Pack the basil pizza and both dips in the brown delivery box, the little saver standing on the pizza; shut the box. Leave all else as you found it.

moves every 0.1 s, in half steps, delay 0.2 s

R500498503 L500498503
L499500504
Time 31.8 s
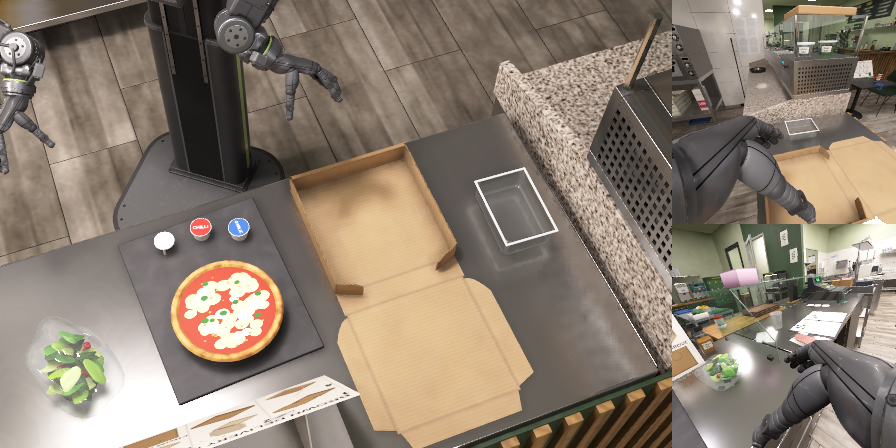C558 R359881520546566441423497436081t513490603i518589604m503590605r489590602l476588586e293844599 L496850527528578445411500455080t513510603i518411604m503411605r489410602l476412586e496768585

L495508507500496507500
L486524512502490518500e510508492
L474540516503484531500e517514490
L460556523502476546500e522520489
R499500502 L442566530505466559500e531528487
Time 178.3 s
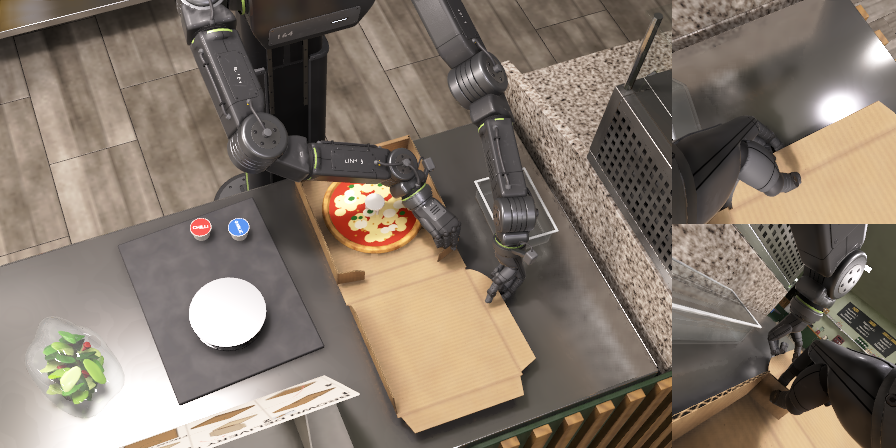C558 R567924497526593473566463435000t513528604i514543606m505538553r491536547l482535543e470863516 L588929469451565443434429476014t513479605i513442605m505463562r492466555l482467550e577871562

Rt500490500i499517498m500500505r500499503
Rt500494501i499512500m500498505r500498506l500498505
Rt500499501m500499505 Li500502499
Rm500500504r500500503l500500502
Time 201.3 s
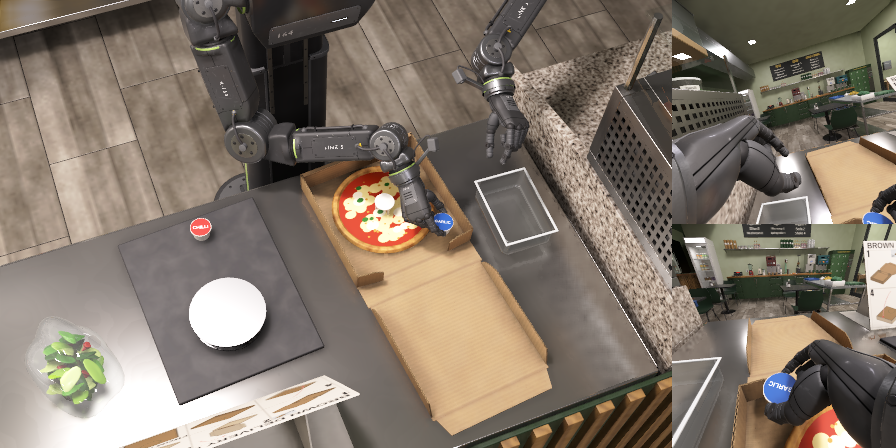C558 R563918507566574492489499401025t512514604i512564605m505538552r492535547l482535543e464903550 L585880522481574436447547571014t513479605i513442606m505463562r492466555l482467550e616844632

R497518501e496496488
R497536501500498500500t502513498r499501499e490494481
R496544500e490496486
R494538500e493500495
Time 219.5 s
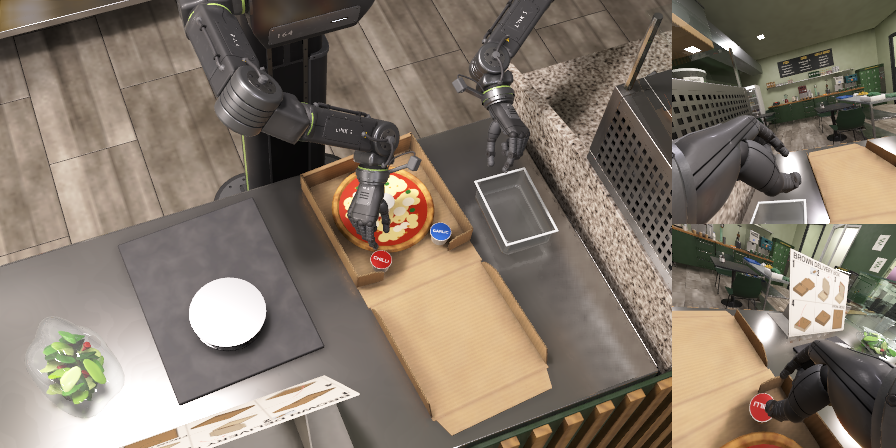C558 R530908492530592476452493412017t513518605i513560606m505537562r492533556l482532550e468827511 L587882517481572434439544566014t513479605i513442606m505463562r492466555l482467550e616848627

R514498503481458510500t500503500e488518493 L506524451495476518500
R514500503482460508500t500502499i501494499e480526490 L505524448495476518500
R514500503480458507500t500502500i500499500e475530488 L505524448497476518500
R514500503480458507500e469540486 L507522449497476518500
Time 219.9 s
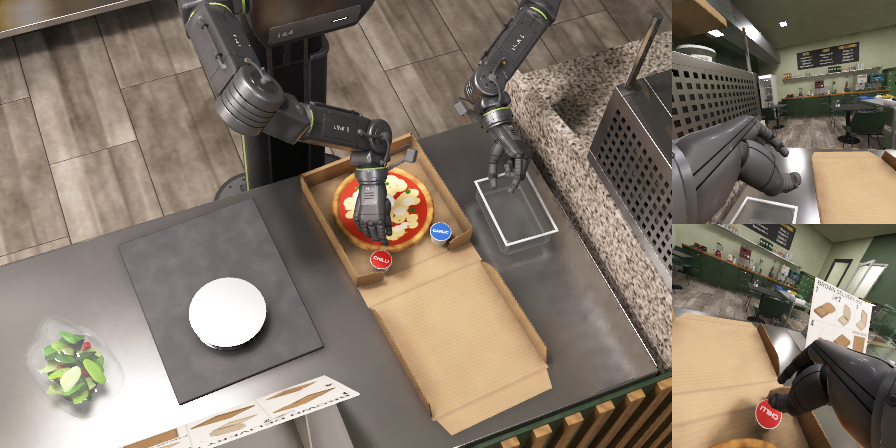C558 R533908492531592474477480405007t513525605i513552606m505537562r492533556l482532550e468827511 L588886507482569429426538555014t513479605i513442606m505463562r492466555l482467550e615854616

R514500503482458508500e462542488 L507524449497476518500
R514500503482460508500i500501500e462544488 L506524451495476518500
R514502503482460508500e461544489 L507526449495476518500e486528465
R516502504480458507500e469530492 L507526447495476519500e471528442
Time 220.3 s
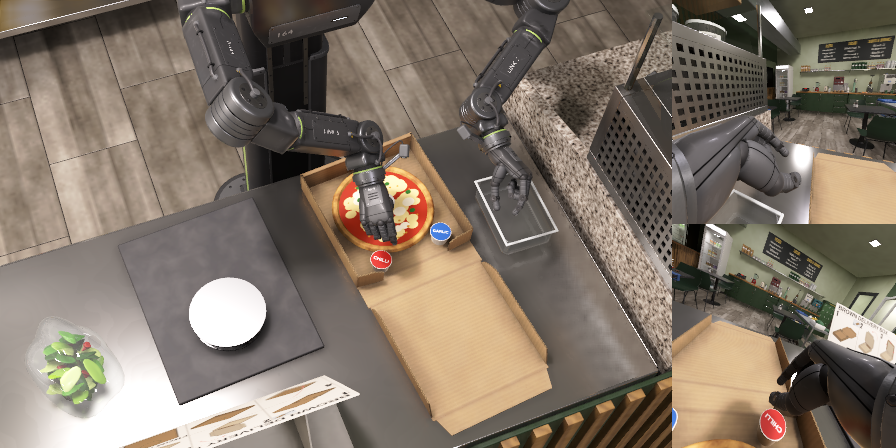C558 R537908492532590471503469405005t513527605i513551606m505537562r492533556l482532550e463832509 L590891497485565426414529543014t513479605i513442606m505463562r492466555l482467550e612860606

R514506503480458507500 L505532446497474520500e465534440
R516506504482458508500e480514497 L505536446497474518500e461538440
R515506501482458508500e478518496 L506542445497476518500e456536441
R516510504482458508500e474526496 L506550445495478518500e452534441
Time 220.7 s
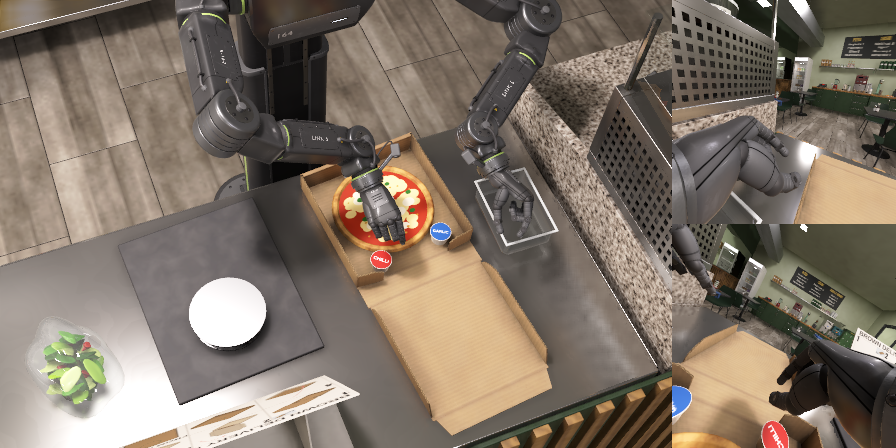C558 R540909493535589469529459413005t513527605i513551606m505537562r492533556l482532550e458838508 L592896488488562422406519529014t513479605i513442606m505463562r492466555l482467550e607866596

R516516504482458508500e475532497 L505558446496478516500e449534442
R516524502482460508500 L507564449497480514500e447532443
R518532503482458508500e485538501 L506566451497482514500e442530444
R518536503483460506500e489540502 L506564455498484512500e441526447
